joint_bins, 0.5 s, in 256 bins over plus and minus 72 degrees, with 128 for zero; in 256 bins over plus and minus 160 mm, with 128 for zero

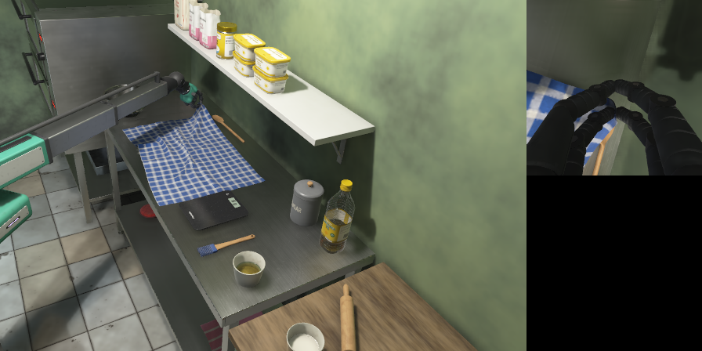R joints -77 289 291 3 -46 3, 328 1201 87, 13 69 -71, 24 68 70, 0, tips 18 -4 148, 18 6 149, -18 8 149, -18 -6 149. Torso joints 832. Camera 1059 -688 1039, -15 81 -56, 97 24 9

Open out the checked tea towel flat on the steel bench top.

128 129 129 128 127 128 0 128 128 128 128 128 128 128 128 128 128 128 128 87
